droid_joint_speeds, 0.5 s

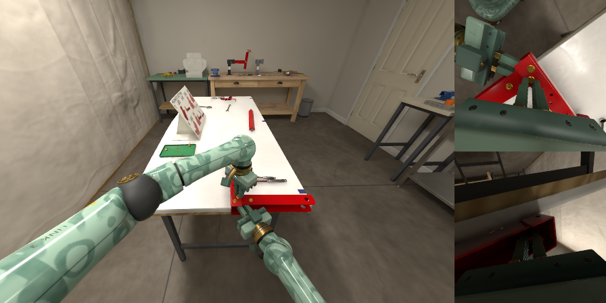R joints 10 9 -27 98 44 -4 -34, 545 -45 37, 87 49 1, -49 87 0, 10. L joints 83 -5 -76 55 105 -113 46, 557 -46 71, 0 -1 -100, 75 66 -1, 10. Torso joints 279. Base. Head 0 35. Camera 178 0 531, 82 0 -57, 0 -100 0

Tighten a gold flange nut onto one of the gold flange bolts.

[0.00, 0.00, 0.00, 0.00, 0.00, 0.00, 0.00, 1.00, -0.03, 0.00, 0.05, 0.03, -0.03, -0.05, -0.67, 1.00, 0.000, 0.000, 0.000, 0.000, 0.00, 0.00]
